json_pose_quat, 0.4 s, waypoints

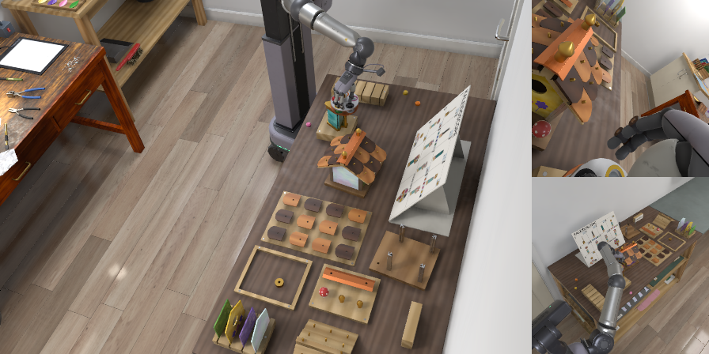R 509 -521 190, 0 0 -100, -30 -95 0, 28, tips 12 19 105, 20 60 105, 5 59 106, -8 34 54. Base. Camera 1224 -1727 1527, -45 46 -77, 81 57 -13
{"arm": {"position": [0.509, -0.521, 0.190], "rotation": [0.001, -0.989, 0.150, 0.002], "gripper": 0.028, "thumb": [0.012, 0.019, 0.105], "index": [0.020, 0.060, 0.105], "middle": [0.005, 0.059, 0.106], "ring": [-0.008, 0.034, 0.054]}, "base": [0.000, 0.000, 0.000]}

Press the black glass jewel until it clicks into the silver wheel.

{"arm": {"position": [0.508, -0.523, 0.187], "rotation": [0.000, -0.989, 0.150, 0.002], "middle": [0.005, 0.060, 0.106], "ring": [-0.008, 0.034, 0.055]}}
